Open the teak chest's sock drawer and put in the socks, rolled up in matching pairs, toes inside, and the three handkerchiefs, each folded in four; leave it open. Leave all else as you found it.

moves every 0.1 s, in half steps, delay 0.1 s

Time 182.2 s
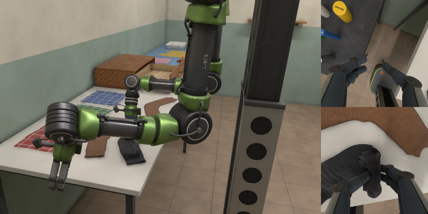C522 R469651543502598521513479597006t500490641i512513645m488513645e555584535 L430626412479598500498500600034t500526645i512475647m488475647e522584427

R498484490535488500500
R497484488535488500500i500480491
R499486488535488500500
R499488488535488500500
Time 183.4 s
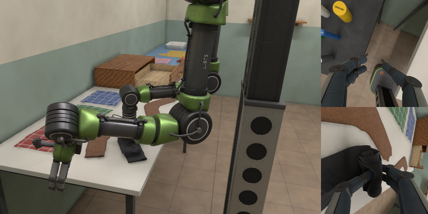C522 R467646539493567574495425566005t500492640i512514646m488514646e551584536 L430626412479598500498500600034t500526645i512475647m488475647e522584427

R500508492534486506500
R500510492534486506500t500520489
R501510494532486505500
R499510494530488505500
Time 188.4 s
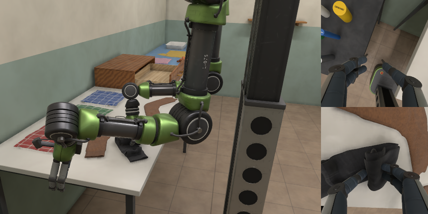C522 R468653527488594531467467588032t500475646i512524647m488524647e554584536 L430626412479598500498500600034t500526645i512475647m488475647e522584427

R503494497485500495500
R502488500482500494500t500497500m500502500
R502480501480500493500
R499470504475500492500i500501500m500502500
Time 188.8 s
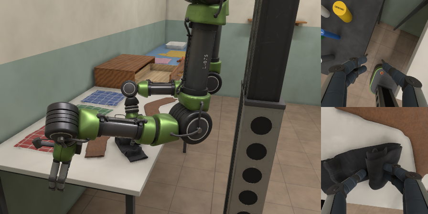C522 R469652527491597523466476591038t500472646i512527647m488527647e553584536 L430626412479598500498500600034t500526645i512475647m488475647e522584427

R499464506475500490500
R497464511475500490500t500499500i500502500m500502500
R496468517477500491500
R495474522480500493500t500498500
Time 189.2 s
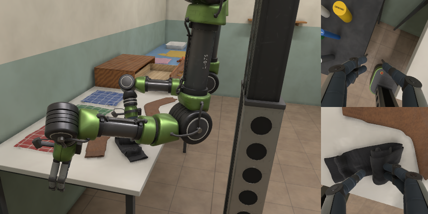C522 R468647527496600509465490593041t500471646i512528647m488528647e550584536 L430626412479598500498500600034t500526645i512475647m488475647e522584427

R493474524482500492500i500501500m500501500
R492474525482500494500i500501500m500501500
R492476525484500494500i500501500
R494480520486500495500m500501500
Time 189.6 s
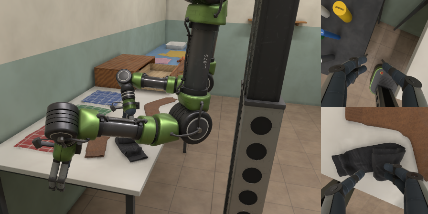C522 R467643530500600497465503594044t500469646i512530647m488530647e546584536 L430626412479598500498500600034t500526645i512475647m488475647e522584427

R497488513
hold
hold
hold
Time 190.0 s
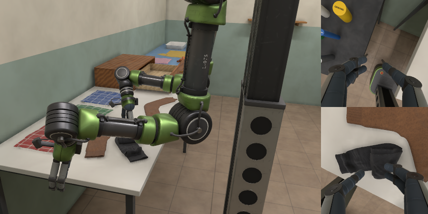C522 R466641533503600491465509593044t500469646i512530647m488530647e543584537 L430626412479598500498500600034t500526645i512475647m488475647e522584427

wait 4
R499504504498500500500t500497500i500503500m500503500
R496510509t500496500i500504500m500504500
R493514514496500499500t500495500i500505500m500505500
R492516516496500499500
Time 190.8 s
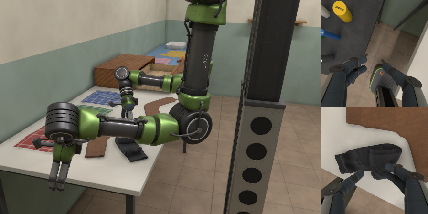C522 R466641533503600490465510593048t500467646i512532647m488532647e542584538 L430626412479598500498500600034t500526645i512475647m488475647e522584427

R492514516495500497500t500496500i500505500m500504500
R492514516496500499500t500496500m500504500
R492514516496500499500t500495500i500505500m500505500
R494516516
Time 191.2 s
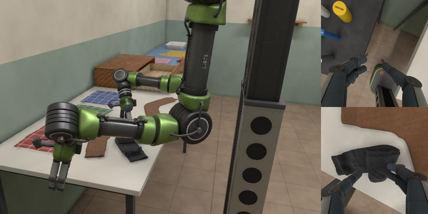C522 R464644536504599488465513593057t500462646i512537647m488536647e539583539 L430626412479598500498500600034t500526645i512475647m488475647e522584427

R492514516496500499500t500495500i500505500m500505500
R492514516
R492514516496500499500t500495500i500505500m500505500
R494514516496500499500i500504500m500504500
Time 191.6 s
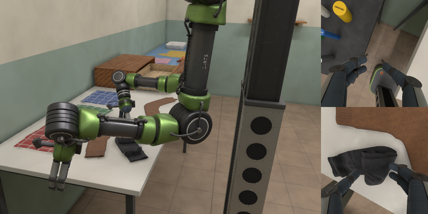C522 R462646539504599485465515593067t500457646i512541647m488541647e536583540 L430626412479598500498500600034t500526645i512475647m488475647e522584427

R492514518496500499500t500495500i500505500m500505500
R492514516496500499500i500504500m500504500
R497518513500500498500
R500522508i500502500m500502500
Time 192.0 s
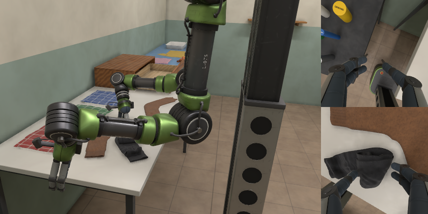C522 R461649541505598483466518592077t500452646i512546647m488546647e533582542 L430626412479598500498500600034t500526645i512475647m488475647e522584427

R501526506504500501500t500499500
R501528504
R500530502504500501500m500501500
R500528502504500501500m500500499
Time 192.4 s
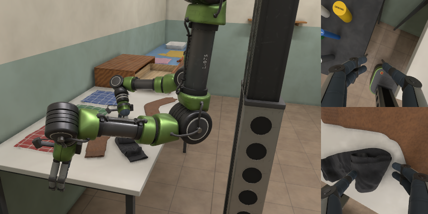C522 R460653543506599484466517592079t500451646i512548647m488548647e531582542 L430626412479598500498500600034t500526645i512475647m488475647e522584427

R502520500502500501500t500505500i500496500m500496500
R503510497t500503500i500497500m500497500
R505504495498500500500t500506500i500495500m500495501
R505500495t500516498i500487499m500487499
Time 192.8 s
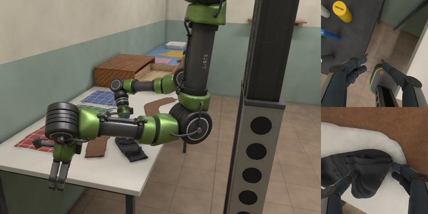C522 R460657543505599485466515593075t500454646i512546647m488546646e531581542 L430626412479598500498500600034t500526645i512475647m488475647e522584427

R505500495498500499500t500503500i500498500m500497500
R505500495t500515498i500488499m500487499
R503500495496500499500t500525494i500479497m500479497
R502500493t500521495i500482497m500483497
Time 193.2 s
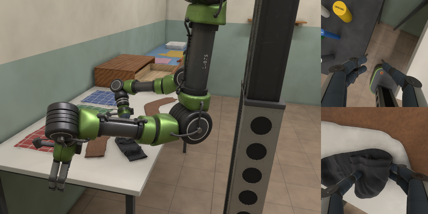C522 R461657542506599484466517592059t500462645i512539646m488538646e531582542 L431626412479598500498500600034t500526645i512475647m488475647e522584427

R504500493t500512497i500488498m500489498
Rt500503501i500495500m500495500
R505500495498500499500t500496502i500500501m500501501
R505500495t500491503i500505502m500505502
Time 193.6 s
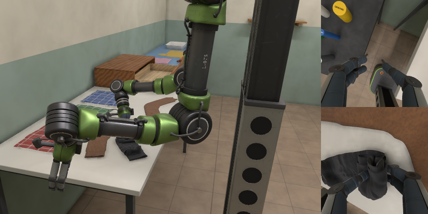C522 R461657541506598483466518592023t500482641i512522644m488522644e531582542 L430626412479598500498500600034t500526645i512475647m488475647e522584427

R504500493496500499500t500485503i500511502m500512502
Rt500490503i500508502m500507502
R504500493t500491502i500506501m500506501
R505498495t500496501i500500501m500500501
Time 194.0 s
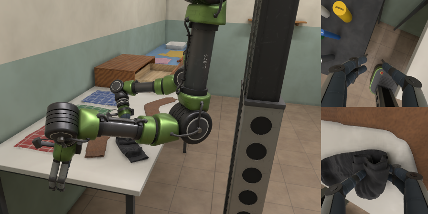C522 R461657540507598481466520592042t500470645i512529646m488529646e531582542 L430626412479598500498500600034t500526645i512475647m488475647e522584427

R505498495502498501500i500499500m500499500
R503496495t500503500i500497500m500497500
R503498495504500501500t500513497i500491498m500490498
R503498495t500525492i500481495m500481495
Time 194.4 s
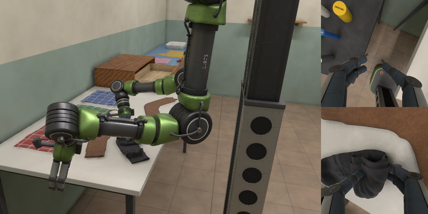C522 R462657539506598482465519592045t500467646i512530647m488530647e532582542 L430626412479598500498500600034t500526645i512475647m488475647e522584427

R503498497t500530488i500476492m500476492
Rt500520493i500484495m500484495
Rt500506499i500493499m500494499
Rt500499503i500500502m500499502
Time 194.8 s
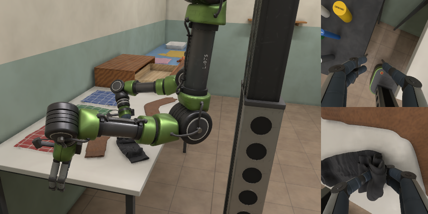C522 R462657538506598483466518592007t500489639i512513642m488513642e533582541 L430626412479598500498500600034t500526645i512475647m488475647e522584427

Rt500497503i500501502m500500502
Rt500497503i500501502m500501502
Ri500501501
Rt500498502
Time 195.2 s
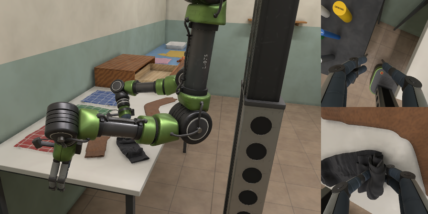C522 R462657538506598483466518592012t500486643i512515645m488515645e533582541 L430626412479598500498500600034t500526645i512475647m488475647e522584427

hold
Rt500498501
Ri500500501
hold
Rm500500501
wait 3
R503498497514500505500
R503494495527500510500t500499501
R504492493539500515500
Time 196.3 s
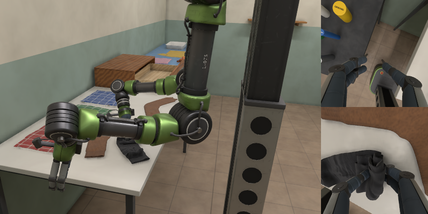C522 R462657538505599486465515593015t500483645i512516647m488516647e533582541 L430626412479598500498500600034t500526645i512475647m488475647e522584427

R506490492541500517500
R506490492543500516500
R504490493543500516500
R502490493543500516500m500499499
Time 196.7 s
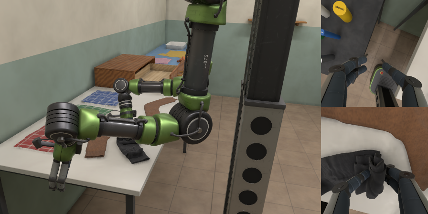C522 R463655538496599510465489593016t500483645i512516647m488516647e542584537 L431626412479598500498500600034t500526645i512475647m488475647e522584427

R504490493543500516500
R504492493543500516500t500501500
R506490492545500518500
R504490493545500518500
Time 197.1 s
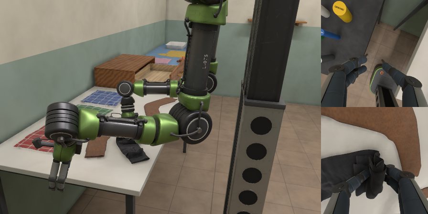C522 R463654537487593535467463587016t500483645i512516647m488515646e549584536 L430626412479598500498500600034t500526645i512475647m488475647e522584427

R504490493543500518500
R504492491541500517500
R504494491537500516500
R506496490534500514500
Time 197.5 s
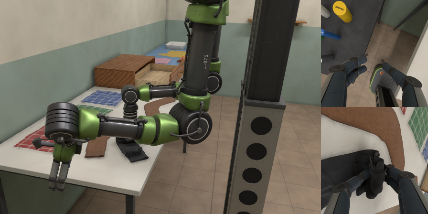C522 R463652536479580557472439575015t500483645i512516647m488515646e553584536 L430626412479598500498500600034t500526645i512475647m488475647e522584427

R506498490534500512500
R506498490534500512500
R504496493531500511500
R505498495523500509500
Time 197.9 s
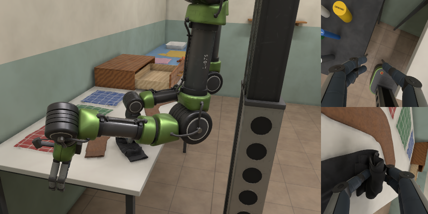C522 R463651535473565571477424561015t500483645i512516647m488515646e553584536 L430626412479598500498500600034t500526645i512475647m488475647e522584427

R503498497
hold
hold
hold
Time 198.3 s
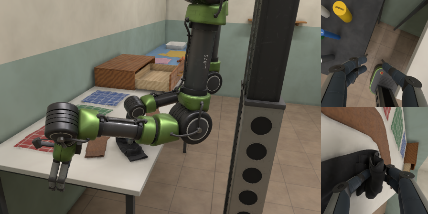C522 R464651534471559576480419555015t500483645i512516647m488515646e552584536 L430626412479598500498500600034t500526645i512475647m488475647e522584427

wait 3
R503498497489500497500
R504496493477500491500t500499500
R506494490469500489500i500501500m500501500
R505494488464500488500t500497500i500503500m500503500
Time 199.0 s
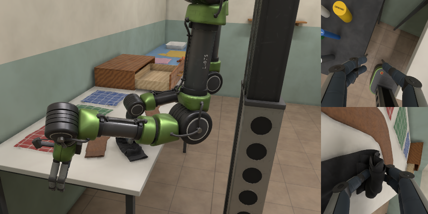C522 R464651534473565571477424561016t500483645i512516647m488515646e553584536 L430626412479598500498500600034t500526645i512475647m488475647e522584427

R507496488462500487500
R506498490459500485500t500497500i500504500m500504500
R506500490457500484500
R504500493457500484500t500496500i500504500m500504500
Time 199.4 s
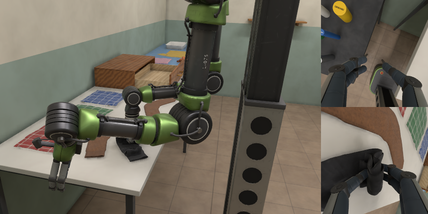C522 R465651531479581555472441576022t500480645i512519647m488519646e554584537 L430626412479598500498500600034t500526645i512475647m488475647e522584427

R504502493457500484500
R504502493457500484500t500496500i500504500m500504500
R504502493457500486500t500496500i500504500m500504500
R502502493459500485500
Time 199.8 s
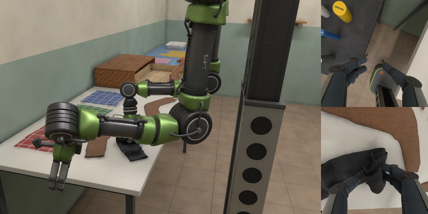C522 R466652529488594533467465588030t500476646i512523647m488523646e552584536 L430626412479598500498500600034t500526645i512475647m488475647e522584427

R503502497471500491500
hold
hold
R502498500
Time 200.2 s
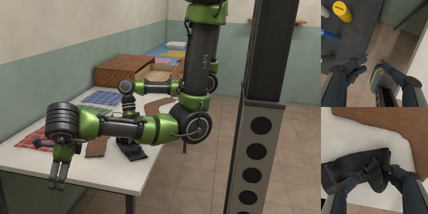C522 R466652528493598518466481592035t500473646i512525647m488525646e550584536 L430626412479598500498500600034t500526645i512475647m488475647e522584427

hold
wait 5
R500498500
R500498500498500499500t500497500i500503500m500503500
R501498498496504499500
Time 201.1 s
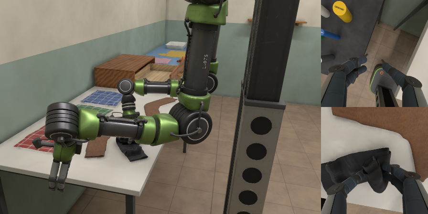C522 R466652528493598518466481592035t500473646i512525647m488525646e550584536 L430626412479598500498500600034t500526645i512475647m488475647e522584427

R503498495493508498500t500495500i500505500m500505500
R503498495491510498500
R503498495489510497500t500495500i500505500m500505500
R503498495489510497500
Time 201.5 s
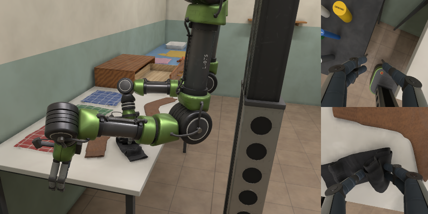C522 R466652527495599515469484594044t500469646i512530647m488530647e549584536 L430626412479598500498500600034t500526645i512475647m488475647e522584427

R501496498485510495500t500498500m500502500
R500492502474512494500i500501500
R499488506466514494500
R498486509459514493500
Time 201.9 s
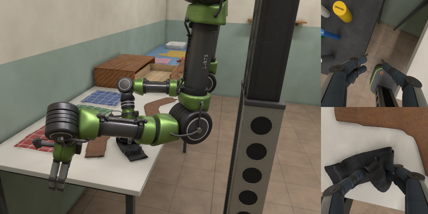C522 R466651527498600506474493596049t500466646i512533647m488533647e548584536 L430626412479598500498500600034t500526645i512475647m488475647e522584427

R498486509457514494500t500501500i500499500m500499500
R498486509457514492500
R498488509457514492500t500503500i500498500m500498500
R498488509457514492500t500501500i500499500m500499500
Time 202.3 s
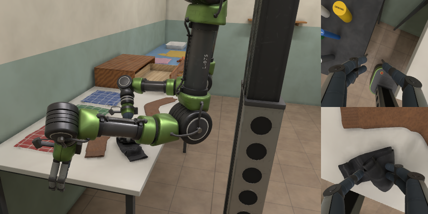C522 R465649527501598482483518597049t500467646i512532647m488532647e545584537 L430626412479598500498500600034t500526645i512475647m488475647e522584427

R498488511461512493500t500503500i500497500m500498500
R499490513466508496500t500512497i500490498m500491498
R503492514472504496500t500505500i500495500m500495500
R504494516475502498500t500504499i500496499
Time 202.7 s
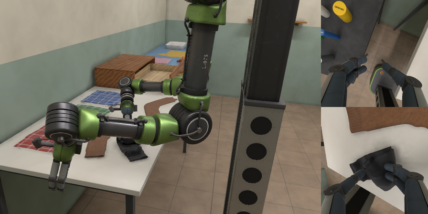C522 R465647529504592460490540591042t500471645i512529647m488530646e541583539 L430626412479598500498500600034t500526645i512475647m488475647e522584427

R504496516475500498500t500510497i500491498m500491498
R504496516475500498500t500501500i500499500m500499500
R501498514485500499500t500508498i500494499m500493499
R502502510506500501500t500497503i500501502m500500502
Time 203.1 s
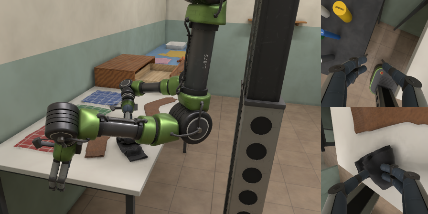C522 R465646531505584446492554584024t500480643i512521645m488522645e537583542 L431626412479598500498500600034t500526645i512475647m488475647e522584427

R503506503525498502500t500502500i500498500m500498500
R504508499535500502500t500511497i500490498m500491498
R504508499540500503500t500501500i500499500m500498500
R504508499540500505500t500507498i500494499m500493499
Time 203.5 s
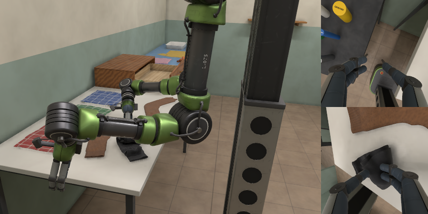C522 R465647532504588453491547588021t500482644i512519646m488520646e538583541 L430626412479598500498500600034t500526645i512475647m488475647e522584427

R502508501538496505500m500497499
R501510504536490506500t500499500i500501500m500499500
R499510504532486507500t500491502i500507501m500507501
R499510504532482507500t500488503i500509502m500509502
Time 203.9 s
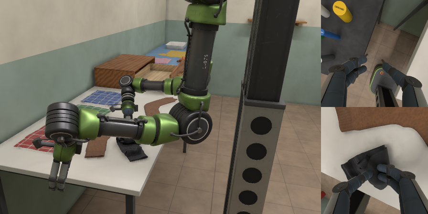C522 R465649533503597474488526596010t500487642i512515645m488515645e543584538 L431626412479598500498500600034t500526645i512475647m488475647e522584427

R499510504530480507500t500489502i500509501m500510501
R501510504530480507500m500506501
R501510506519484504500t500494500i500506500m500506500
R500512508500490498500
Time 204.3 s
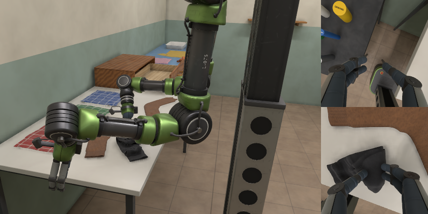C522 R465651534501600493477507597033t500475645i512524646m488524646e544584537 L430626412479598500498500600034t500526645i512475647m488475647e522584427

R498516511480496494500t500495500i500505500m500505500
R497520513469498491500
R497520513465500490500t500494500i500505500m500505500
R499520513465500490500t500494500
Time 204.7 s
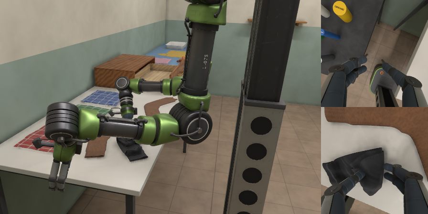C522 R465654535503599488473513596043t500469645i512529646m488529646e540583538 L431626412479598500498500600034t500526645i512475647m488475647e522584427

R500514510471500492500
R501508506t500497501
hold
Rt500500501
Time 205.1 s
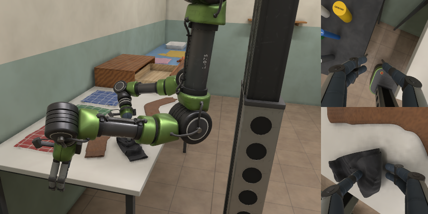C522 R464656537508595471474530592052t500463645i512533646m488532646e533582542 L430626412479598500498500600034t500526645i512475647m488475647e522584427

hold
Rt500502500
Rt500504499i500498500m500498500
R501500498496500499500t500505499i500497500m500497500
R503500495494500499500t500513497i500490498m500490498
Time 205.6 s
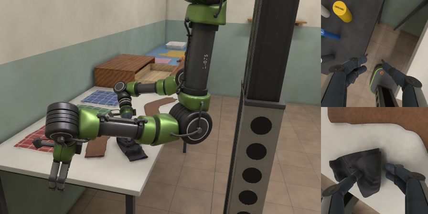C522 R464657537508595470474531592051t500464646i512533646m488532646e533582542 L431626412479598500498500600034t500526645i512475647m488475647e522584427

R505500495491500498500t500505500i500497500m500497500
R505500495491500498500t500505500i500496500m500496500
R505500495491500496500t500515496i500488498m500488498
R505500495491500496500t500527489i500478493m500478493
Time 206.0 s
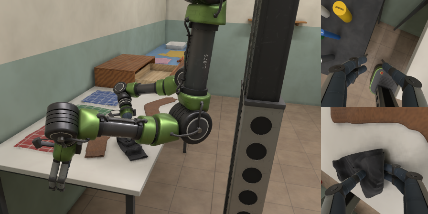C522 R465657536509594466475535590039t500472645i512527646m488527646e532582543 L430626412479598500498500600034t500526645i512475647m488475647e522584427

R504500493489500498500t500530486i500475491m500475491
R504500493489500498500t500522490i500480493m500480493
R505500495491500498500t500514495i500487496m500487496
R503500495491500498500t500513496i500488497m500489497
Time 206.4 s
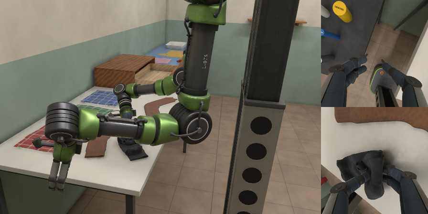C522 R465657534510591461475540588009t500487640i512513642m488513642e530581544 L430626412479598500498500600034t500526645i512475647m488475647e522584427

R503500495491500498500i500489497m500489497
R503502495491500498500t500516493i500487495m500487495
R503502495491500496500t500518492i500485495m500485495
R503502495491500498500t500520491i500484494m500483494
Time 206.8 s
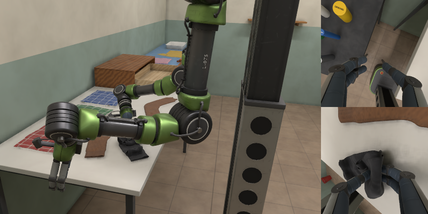C522 R465657534511589456476545586009t500487641i512513644m488513644e529581544 L430626412479598500498500600034t500526645i512475647m488475647e522584427

R503500495496500499500t500522489i500482493m500482493
R503498497502500501500t500523488i500481492m500481492
R503496497509500502500
R503496497511500503500t500524488
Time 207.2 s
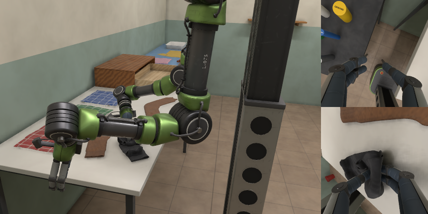C522 R466657533512588454476548585008t500487642i512512644m488512644e528581545 L430626412479598500498500600034t500526645i512475647m488475647e522584427

R503496497511500503500
R503496497511500503500
R501496498511500502500t500524487i500481491m500480491
R503498497509500502500i500480491
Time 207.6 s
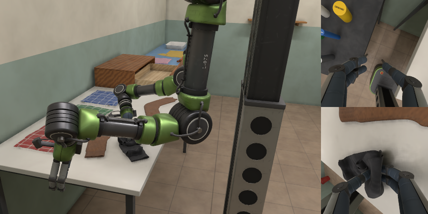C522 R466656533511591460475542587008t500487642i512512644m488512645e531582543 L431626412479598500498500600034t500526645i512475647m488475647e522584427

hold
R501498498502500501500
hold
hold
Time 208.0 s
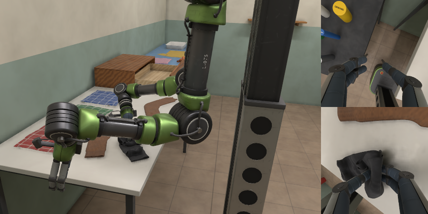C522 R466656532510592463475538589008t500487642i512512644m488512645e533582542 L430626412479598500498500600034t500526645i512475647m488475647e522584427

R502500500
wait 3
R502496500504500501500
R502494500511500503500
R503490497518498506500
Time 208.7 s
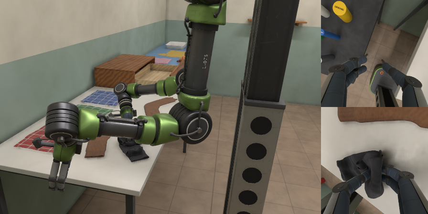C522 R466656532510593465474537589008t500487642i512512645m488512645e533582542 L430626412479598500498500600034t500526645i512475647m488475647e522584427

R503486497525496508500
R503482495529494509500
R503480495533494510500
R505482495536494512500
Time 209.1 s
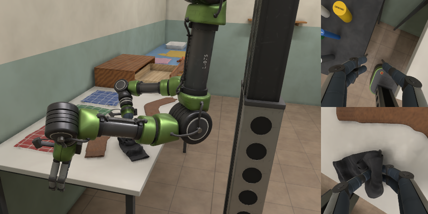C522 R466654532506597478471522593008t500488642i512513645m488513645e538583539 L430626412479598500498500600034t500526645i512475647m488475647e522584427

R505482495536494512500
R504482493536494512500
R502484493536494512500m500479490
R502484493536496512500
